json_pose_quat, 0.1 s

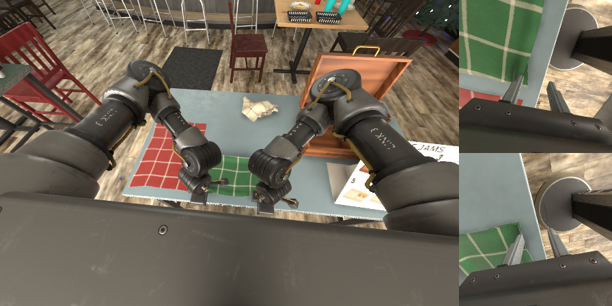R 255 -102 32, 0 0 -100, -100 1 0, 48. L 264 122 31, 0 0 -100, -100 0 0, 49. Base. Head 6 60. Camera 116 7 659, 49 5 -87, 10 -100 0
{"right": {"position": [0.255, -0.102, 0.032], "rotation": [0.001, 0.704, -0.710, -0.001], "gripper": 0.048}, "left": {"position": [0.264, 0.122, 0.031], "rotation": [0.000, 0.708, -0.707, -0.002], "gripper": 0.049}, "base": [0.000, 0.000, 0.000], "head": [0.098, 1.051]}

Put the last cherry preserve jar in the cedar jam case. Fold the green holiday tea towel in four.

{"right": {"position": [0.257, -0.101, 0.045], "rotation": [0.001, 0.713, -0.701, -0.002]}, "left": {"position": [0.270, 0.120, 0.044], "rotation": [0.001, 0.698, -0.716, -0.002]}, "base": [0.000, 0.000, 0.001], "head": [0.095, 1.050]}
